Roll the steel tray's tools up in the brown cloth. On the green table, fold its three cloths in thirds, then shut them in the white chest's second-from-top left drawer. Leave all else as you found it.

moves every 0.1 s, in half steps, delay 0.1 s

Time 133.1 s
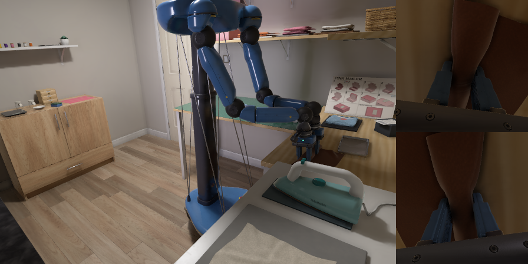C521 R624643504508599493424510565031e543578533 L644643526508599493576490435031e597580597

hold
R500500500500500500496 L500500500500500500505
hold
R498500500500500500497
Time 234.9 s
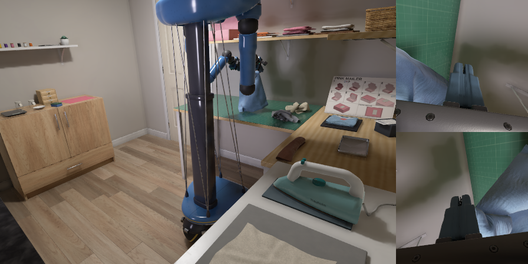C521 R624559722553557562463582456003e576571622 L586559754553557562537418544002e500572685

hold
hold
hold
hold
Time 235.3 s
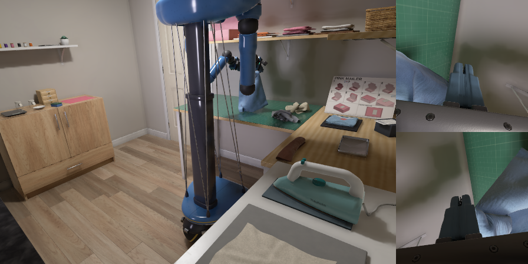C521 R624559722553557562463582456003e576571622 L586559754553557562537418544002e500572685

hold
hold
hold
R500498500
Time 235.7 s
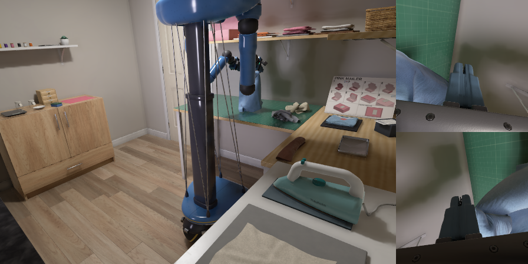C521 R624559722553557562463582456003e576571622 L586559754553557562537418544002e500572685

hold
hold
hold
hold
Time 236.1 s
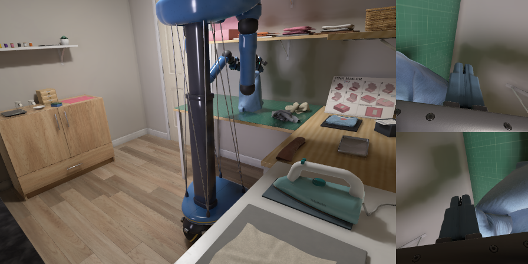C521 R624559722553557562463582456003e577571622 L586559754553557562537418544002e500572685

R509486492503500497500 L498486501503500497500
R518472484505500496500 L497470503506500495500
R523464480506500495500 L495464504506500495500
R523464480506500495500 L494466502506500495500
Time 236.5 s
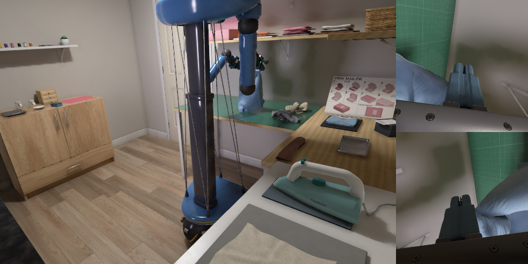C521 R628554719555554564465584459003e577571622 L586554755555554564535416541002e500572685

R521466482506500495500 L496466501506500495500
R521466482506500495500 L495464504506500495500
R521466482506500495500 L495466504506500495500
R520468483506500495500 L495468504506500495500
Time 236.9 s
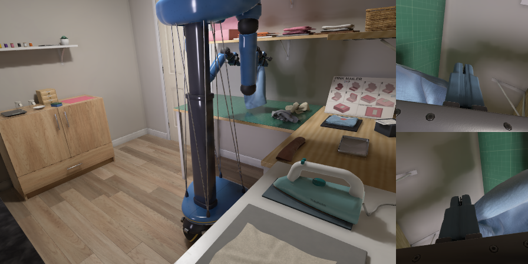C521 R632546715556549567468587463003e578572621 L585546756557549566532413537002e502572686

R514480488 L497480503
hold
hold
hold
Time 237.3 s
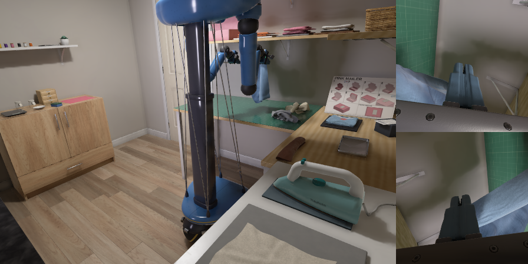C521 R634544714557547567469588464003e578571621 L585544756557547567530412536002e502572686

hold
hold
hold
hold
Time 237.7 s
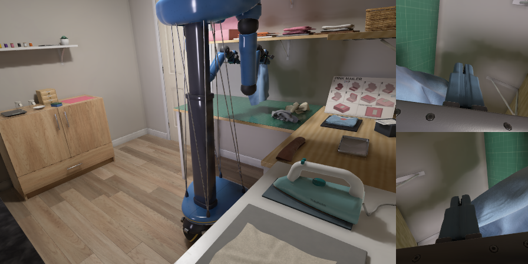C521 R634544714557547567469588464003e578571621 L585544756557547567530412536002e502572686

hold
hold
hold
hold
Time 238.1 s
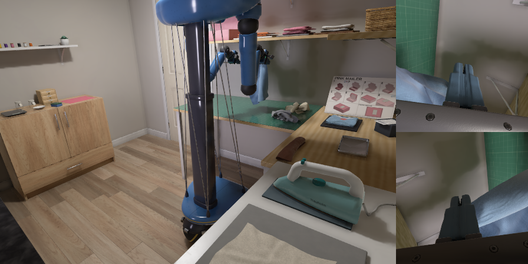C521 R634544714557547567469588464003e578571621 L585544756557547567530412536002e502572686

hold
hold
E506500
E525500
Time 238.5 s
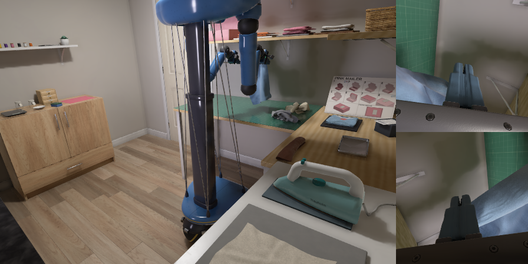C521 R634544714557547567469588464003e578571621 L585544756557547567530412536002e502572686

E554500
L500498500502500499500 E587500
E616500
E637500
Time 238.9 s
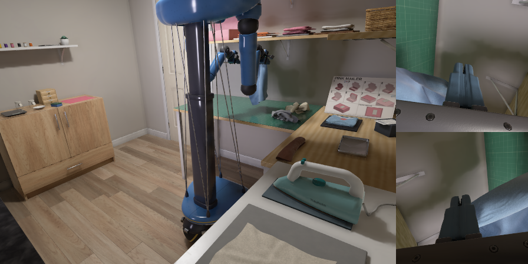C521 R634544714557547567469588464003e578571621 L585544756557547567530412536002e502572686

E647500
E646500
E633500
E609500
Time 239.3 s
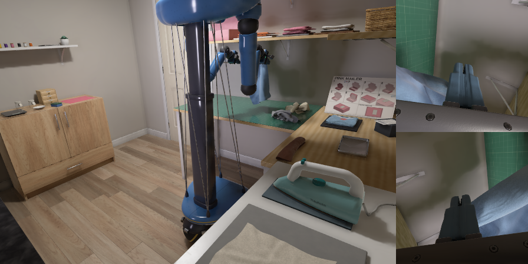C521 R634544714557547567469588464003e578571621 L585544756557547567530412536002e502572686

E576500
hold
hold
hold
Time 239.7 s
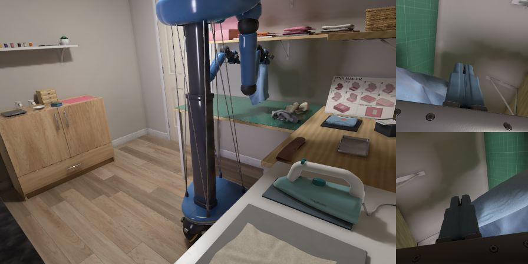C521 R634544714557547567469588464003e578571621 L585544756557547567530412536002e502572686

hold
hold
hold
hold
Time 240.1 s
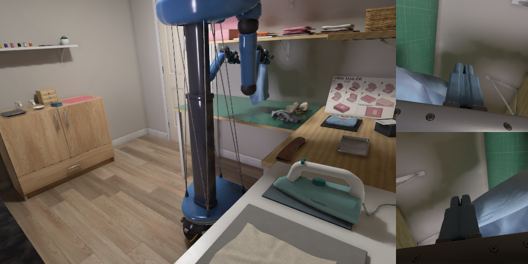C521 R634544714557547567469588464003e578571621 L585544756557547567530412536002e502572686

hold
hold
E493500
E473500
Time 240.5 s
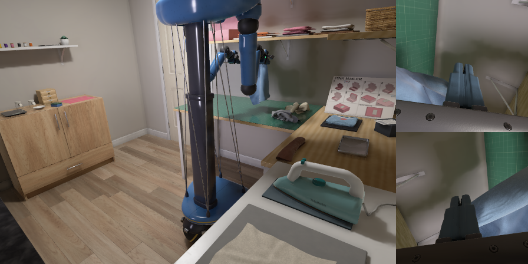C521 R634544714557547567469588464003e578571621 L585544756557547567530412536002e502572686

E442500
E409500
E381500
E362500
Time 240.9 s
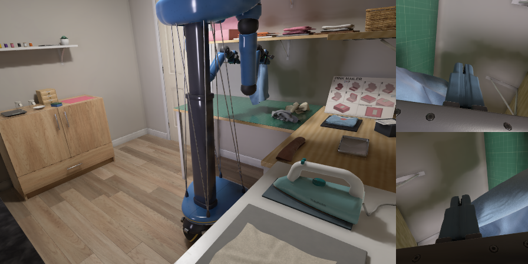C521 R634544714557547567469588464003e578571621 L585544756557547567530412536002e502572686

E353500
E355500
E370500
E394501
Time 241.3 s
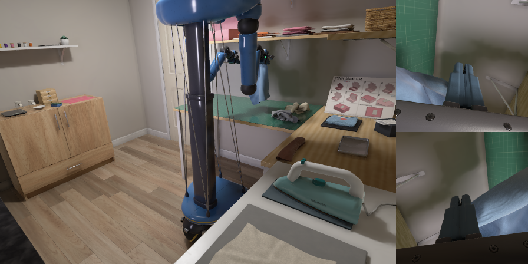C521 R634544714557547567469588464003e578571621 L585544756557547567530412536002e502572686

E427501
hold
hold
hold
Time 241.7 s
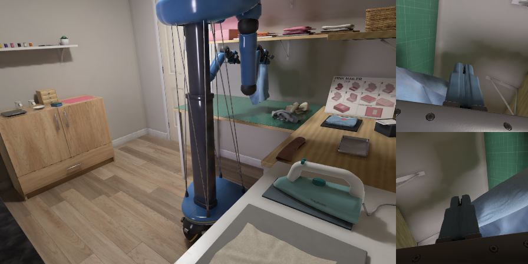C521 R634544714557547567469588464003e578571621 L585544756557547567530412536002e502572686

hold
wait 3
B500501500
B500505500
B500512500
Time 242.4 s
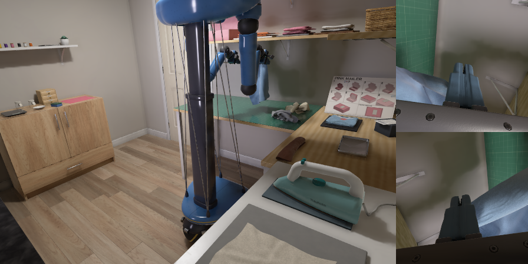C521 R634544714557547567469588464003e578571622 L584544756557547567530412536002e501572687

B500519500
B499526500
B499531501
B499537501
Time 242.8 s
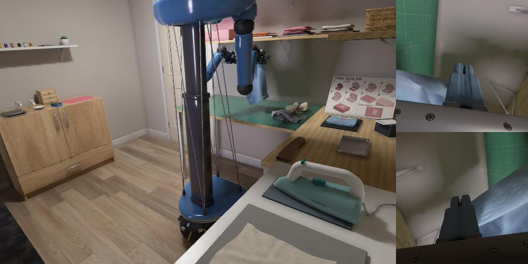C521 R625544721557547567469588464003e569571629 L576544763557547567530412536002e493572693

B499541500
B499546500
B499549500
B499553501
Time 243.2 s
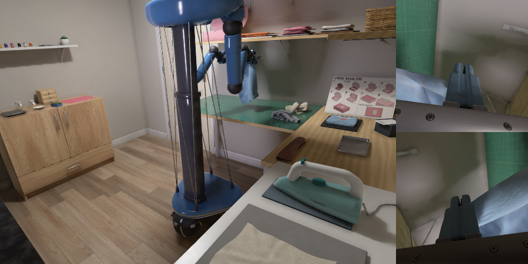C521 R610544734557547567469588464003e554571641 L561544776557547567530412536002e478572706

B499555501
B499557501
B499558500
B498559500
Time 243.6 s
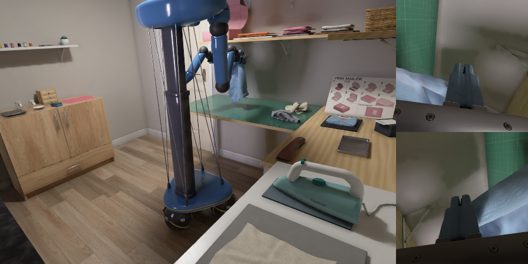C521 R593544749557547567470588464003e540571653 L543544791557547567530412536002e463572718

B498559500
B499557501
B499555501
B499553501
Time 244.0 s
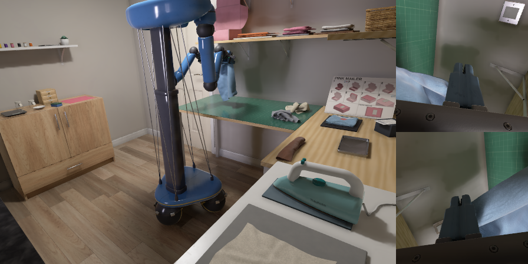C521 R570544767557547568470588464003e515571674 L520544809557547568530412536002e438572739

L502500499 B499550500
B499546500
B499541500
B499536501
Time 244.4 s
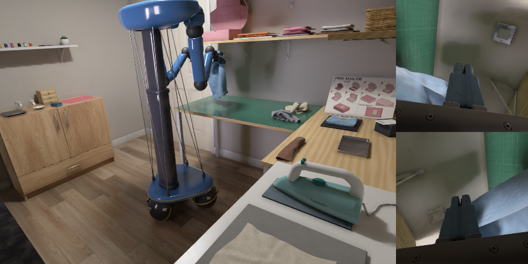C521 R556544779557547567470588464003e502571684 L506544821557547567530412536002e426572749

B499531501
B499525500
B500519500
B500512500
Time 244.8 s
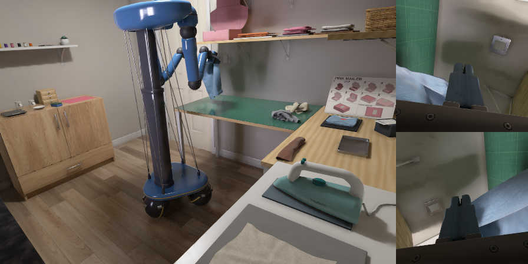C521 R545544787557547567470588464003e491571693 L496544829557547568530412536002e414572758

B500506500
hold
hold
hold
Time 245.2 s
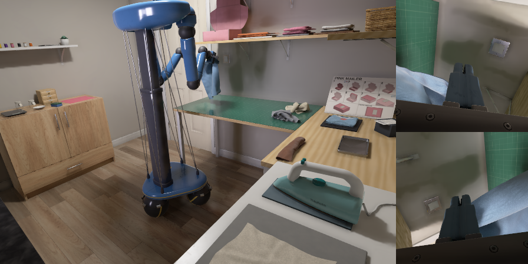C521 R544544789557547568470588464003e489571696 L494544830557547568530412536002e412572760

hold
hold
hold
hold
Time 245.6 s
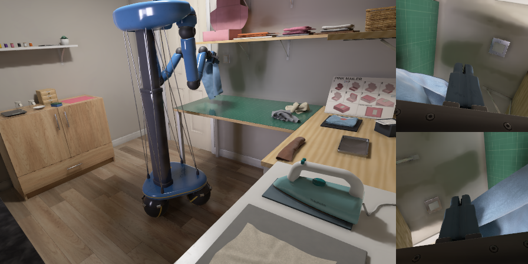C521 R544544789556547568470588464003e489571696 L494544830557547568530412536002e412572760

hold
hold
hold
hold
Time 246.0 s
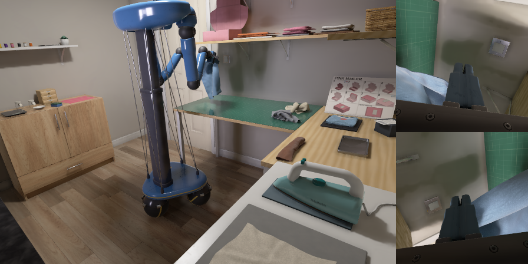C521 R544544788556547568470588464003e489571696 L494544830557547568530412536002e412572760

hold
R519508526 L520504523
R542516551 L541508544
R554518562 L551512553
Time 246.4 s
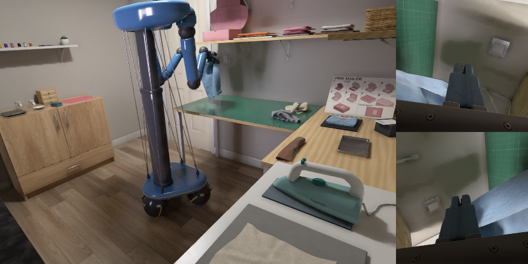C521 R548545794557547568470588464003e491571700 L498545835557547568530411536002e416571763

R552520563 L553514555
R551518562 L550512552
R548516559 L547510549
R547516557502502499500 L545508549
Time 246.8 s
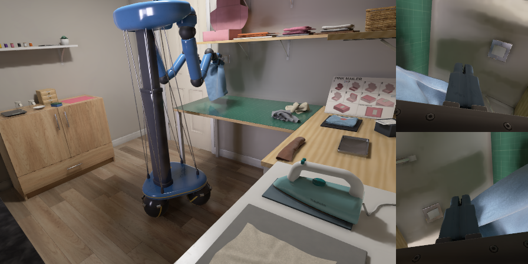C521 R559549806557548567470588463003e495569707 L509547845557547568530412536002e422569768

R545516559 L546508550
R547516560 L549510550500502500500
R549518560 L549512550
R545524556 L545516546
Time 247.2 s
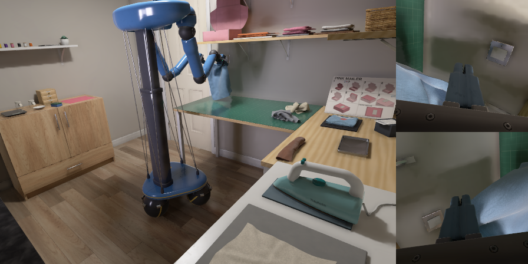C521 R570554821557547567470588464003e503563719 L520550858557547567530412536002e433564777

R536528545500500500500 L537520537
R519538526497500503500 L518532518497500503500
R507550508494500505500 L501544502494500505500
R496560495492500507500 L490552488492500507500
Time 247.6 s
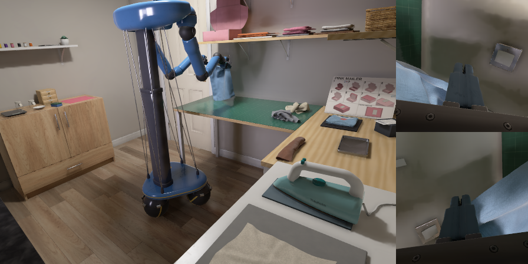C521 R576561827557549566468587462003e506560723 L526556863557549566532413538002e436562780

R490564488492500507500 L484556482492500507500
R487564485492500507500 L483558480492500507500
R486562483492500507500 L482558479491500508500
R483556480491500508500 L479554473491500508500
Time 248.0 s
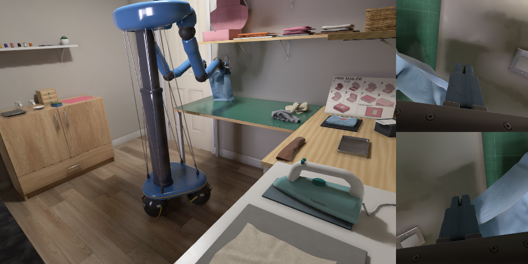C521 R573577824554556563463583457003e504562720 L522570859553557563537418543002e431565776

R478552474489500509500 L474550467489500509500
R474546470489500509500 L469546464489500509500
R471546467489500509500 L466548461489500509500
R471544467489500509500 L466548461489500509500
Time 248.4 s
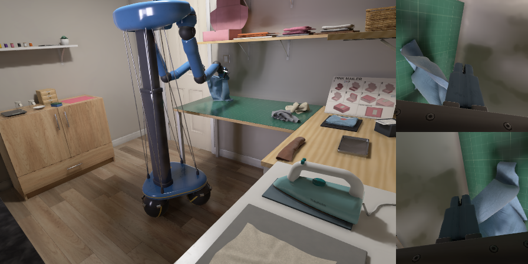C521 R569587819550564558459577451003e502564717 L516580852550564559541423549002e427567773

R471544467489500509500 L467546462489500509500
R473544468489500509500 L469548464489500509500
R473546468489500509500 L467548462489500509500
R473544468489500509500 L467546462489500509500
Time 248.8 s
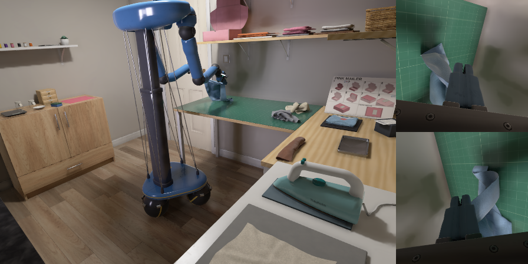C521 R562597812545572553454570445003e499567712 L509591844545572553546430555002e421569768

R474544467489500509500 L467546462489500509500
R474544467489500509500 L467548462489500509500
R471544467489500509500 L467546462489500509500
R473544468489500509500 L467546462489500509500
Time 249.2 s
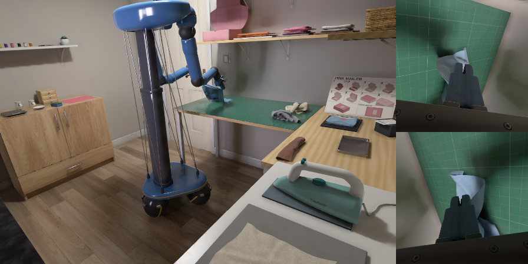C521 R556608804539579546449561440003e496569706 L501602834539579547551439561002e414571762

R474544467489500509500 L466548461489502509500
R474544467488500508500 L466546461489502509500
R471544467488500508500 L467544462489500509500
R471542467489500509500 L467544462489500509500
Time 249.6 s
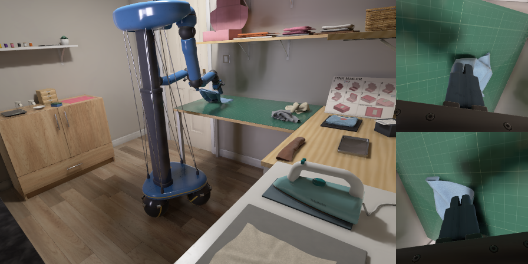C521 R550618797534585539445552435003e493570702 L494613826534585540555448565002e408572758

R470540465489500509500 L466544461488500510500
R469536464489500509500 L465540459488500510500
R467530462488500510500 L465534459488500510500
R466526458486500512500 L463530458486500512500
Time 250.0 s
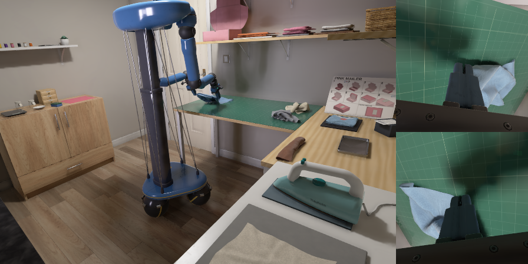C521 R543626788527591532441542431003e491571698 L486622817527591532559458569002e403572754

R466524458486500512500 L465528456486500512500
R465524459486500512500 L462528456486500512500
R465524459486500512500 L463526458486500512500
R465524459486500512500 L463526458486500512500
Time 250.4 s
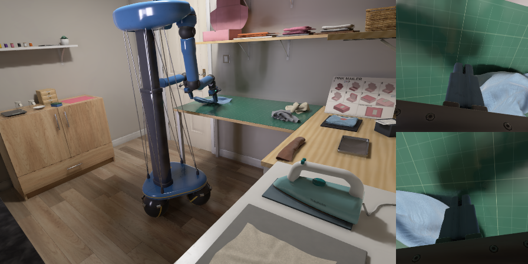C521 R535632779519596522438529427003e489572694 L478628807519596523562470573002e399572752

R466524458486500512500 L463528458486500512500
R466522458486500512500 L462528456486500512500
R465522459488500510500 L463526458486500512500
R463524458487500509500 L463528458486500512500
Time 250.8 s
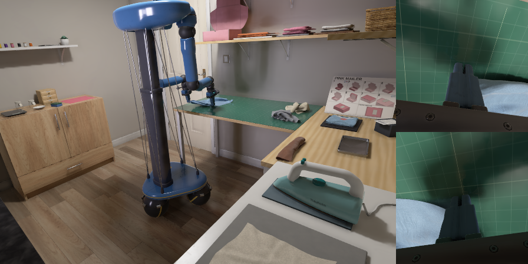C521 R527637770511599513436517425003e487572690 L470634798511599513564483575002e395572750

R466522461487500509500 L465526459486500512500
R479514476491502508500 L478514474
hold
hold
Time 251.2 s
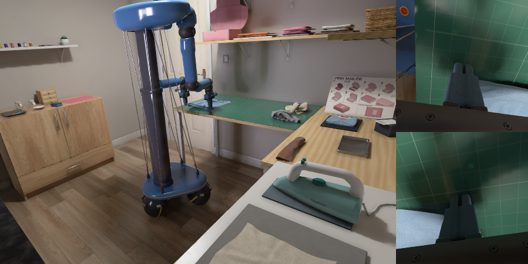C521 R522640765506600506435508424003e486572689 L465638792506600507565491576002e393572748

hold
hold
L500500500
R497500497
R487500485498498501500 L497502500497500503500
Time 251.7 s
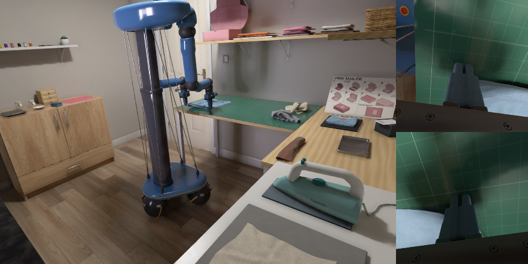C521 R522640765506600506435508424003e486572689 L465638792506600507565491576002e393572748

R475500474497498503500 L496504501495500504500
R470502468495500504500 L493506501495500504500
R468502466495500504500 L493504501495500504500
R468502466495500504500 L494504502495500504500
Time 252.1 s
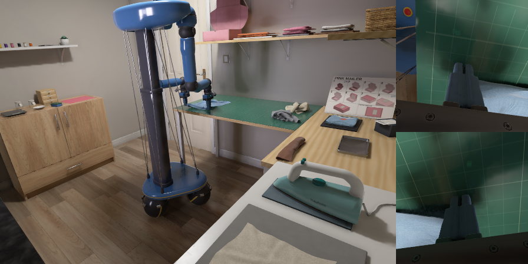C521 R518640760504600504435506424003e484572684 L464639792503600504565495576002e394572749

R468502466495500504500 L494504502495500504500
R468502466495500504500 L493506501495500504500
R471500469495500504500 L493504501497500503500
R482500482 L497502500
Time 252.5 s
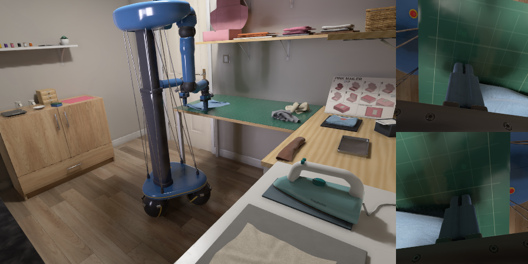C521 R511641753501600501435502424003e482572678 L463640793501600501565499576002e396572750

hold
L500500500
R500500500
hold
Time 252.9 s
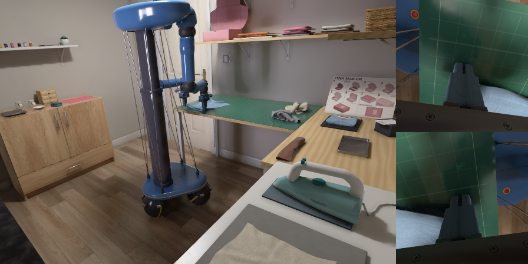C521 R509641750500600500435500424003e481572676 L463640793500600500565500576002e396572750

R500500500500500500527
hold
hold
hold
hold
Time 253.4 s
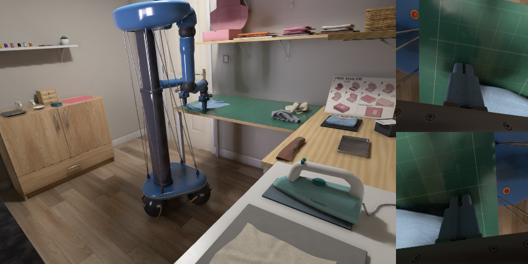C521 R509641750500600500435500424011e481572676 L463640793500600500565500576002e396572750

hold
R502498496
R513490484
R525484473
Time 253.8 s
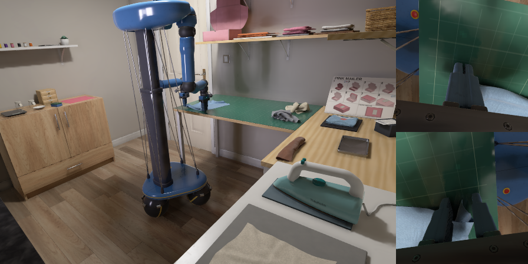C521 R509640750500600500435500424030e481572676 L463640793500600500565500576002e396572750

R532480473
R537478476
R546478486500490500500
R556478497500482500500
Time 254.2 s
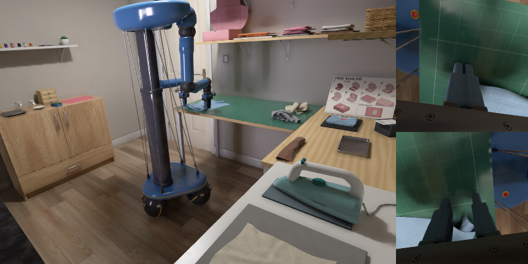C521 R518635744500600500438500422030e479572675 L463640793500600500565500576002e396572750

R561478506499478498500
R563478512499478498500
R566478512500478500500
R566476512500476500500
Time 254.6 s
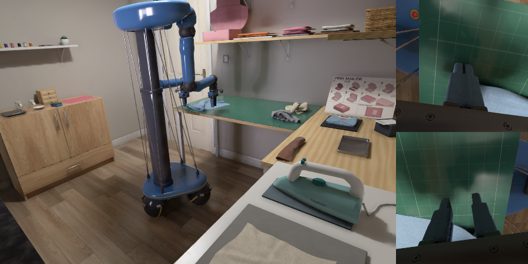C521 R532630746500600500452500412030e483572683 L463640793500600500565500576002e396572750

R564476510499476498500
R559478510499480498500
R536488506500488500500
R513496502
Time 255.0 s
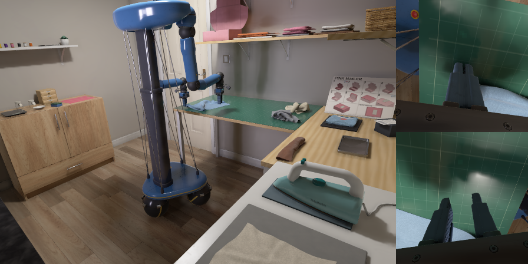C521 R544626748500600500464500407030e489572689 L463640793500600500565500576002e396572750

hold
hold
hold
hold
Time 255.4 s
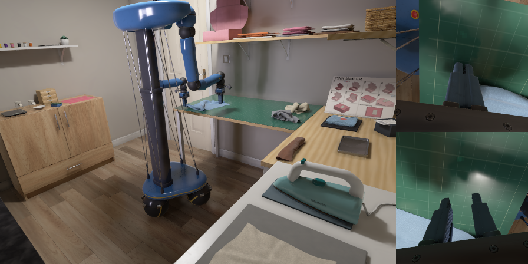C521 R544626748500600500465500406030e490572690 L463640793500600500565500576002e396572750

R463506503500512500500
R429512506500526500504
R416514506500530500500
R416514506500530500506
